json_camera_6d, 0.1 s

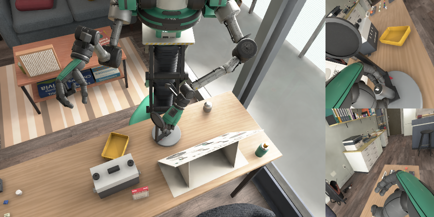R -275 -21 764, 31 94 14, -89 34 -31, 27, tips 15 26 125, 24 67 126, 7 68 126, -10 40 66, -21 39 59. L 23 88 1213, -5 58 81, 66 -59 46, 33, tips 14 -23 124, 24 -71 125, 6 -70 125, -10 -41 62, -22 -39 58. Base. Camera 1109, 4 -59 -80
{"right": {"position": [-0.275, -0.021, 0.764], "rotation": [0.336, 0.026, -0.941, -0.889, 0.338, -0.308], "gripper": 0.027, "thumb": [0.015, 0.026, 0.125], "index": [0.024, 0.067, 0.126], "middle": [0.007, 0.068, 0.126], "ring": [-0.010, 0.040, 0.066], "little": [-0.021, 0.039, 0.059]}, "left": {"position": [0.023, 0.088, 1.213], "rotation": [-0.748, -0.559, 0.357, 0.662, -0.589, 0.464], "gripper": 0.033, "thumb": [0.014, -0.023, 0.124], "index": [0.024, -0.071, 0.125], "middle": [0.006, -0.070, 0.125], "ring": [-0.010, -0.041, 0.062], "little": [-0.022, -0.039, 0.058]}, "base": [0.000, 0.000, 0.000]}

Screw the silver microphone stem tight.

{"right": {"position": [-0.275, -0.021, 0.765], "rotation": [0.336, 0.026, -0.941, -0.889, 0.337, -0.308], "gripper": 0.028, "thumb": [0.015, 0.026, 0.124], "index": [0.024, 0.067, 0.126], "middle": [0.007, 0.069, 0.125], "ring": [-0.010, 0.040, 0.066], "little": [-0.021, 0.039, 0.059]}, "left": {"position": [0.023, 0.090, 1.212], "rotation": [-0.956, -0.265, 0.129, 0.290, -0.763, 0.578], "gripper": 0.033, "thumb": [0.015, -0.023, 0.124], "index": [0.024, -0.071, 0.125], "middle": [0.006, -0.070, 0.125], "ring": [-0.010, -0.041, 0.064], "little": [-0.021, -0.039, 0.059]}, "base": [0.000, 0.000, 0.000]}
